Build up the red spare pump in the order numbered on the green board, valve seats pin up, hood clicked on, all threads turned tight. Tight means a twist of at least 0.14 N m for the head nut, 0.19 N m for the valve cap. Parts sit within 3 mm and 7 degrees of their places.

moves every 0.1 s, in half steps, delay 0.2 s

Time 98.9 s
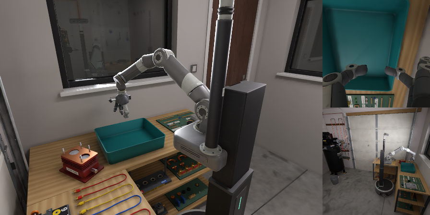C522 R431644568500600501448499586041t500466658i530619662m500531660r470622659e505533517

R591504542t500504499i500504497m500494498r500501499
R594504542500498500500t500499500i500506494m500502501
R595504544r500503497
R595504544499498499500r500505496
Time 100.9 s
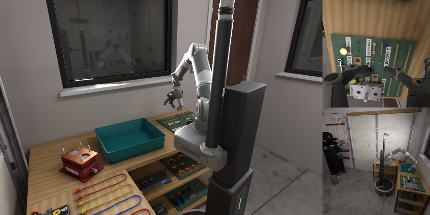C522 R535649617499600500443499582037t500468657i530624657m500528660r470625657e557528535

R592504544501498499500
R594504542
R592504544500498500500
R592504544
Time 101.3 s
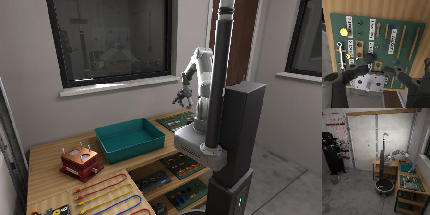C522 R555650627499600500441499581037t500468657i530624657m500528660r470625657e566534540

R592504544501498499500
R592504544
R585504539
R575504533500498500500
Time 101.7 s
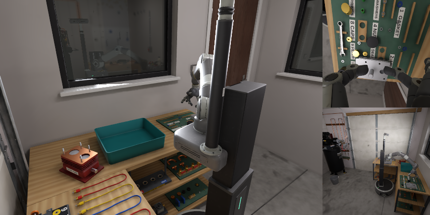C522 R579651638500600500440500580037t500468657i530624657m500528660r470625657e576548547

R556504527
R539502519
R519500510
hold
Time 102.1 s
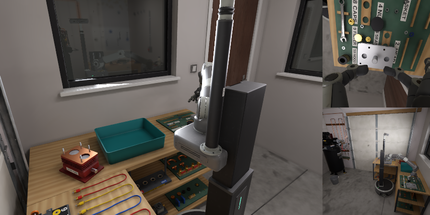C522 R593652645499600500439500579037t500468657i530624657m500528660r470625657e580558550

R500500500
R500500500
R500504500
R500528500
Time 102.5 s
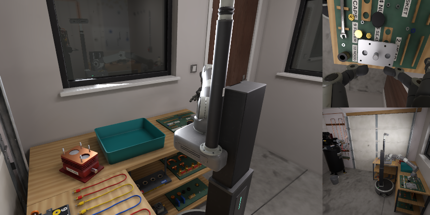C522 R596652646499600500439500580037t500468657i530624657m500528660r470625657e581561551

R499558501500498500500
R500576503
R500578503500498500500
R499564501501498499500
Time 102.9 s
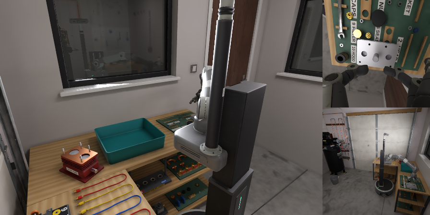C522 R596658646500600500439500579037t500468657i530624657m500528660r470625657e581564552

R499548501501498499500
R500534500
R500522500
R501508501
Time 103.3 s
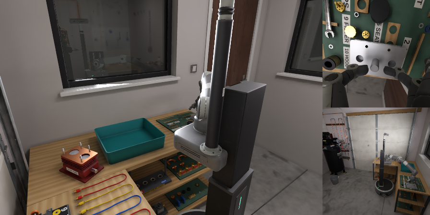C522 R595674647500600500438500578037t500468657i530624657m500529660r470625657e581574554

hold
hold
R500500500t500505501m500496501
hold
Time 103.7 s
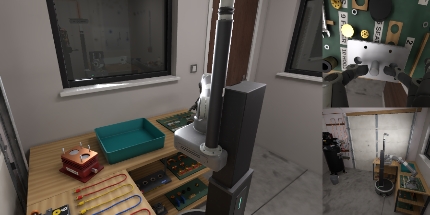C522 R596676647500600500438500578037t500468657i530624657m500529660r470625657e582575554

Rt500505500m500495500
Rt500504500m500495500
Rt500498500m500495500
Rm500495500
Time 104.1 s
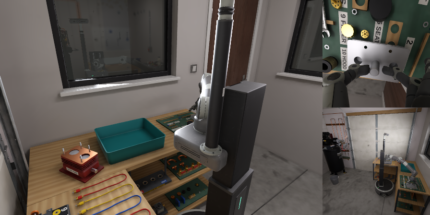C522 R596676647500600500438500578027t500473658i530624657m500524660r470625657e582575554

Rm500495500
Rm500495500
Rm500495500
Rm500495500
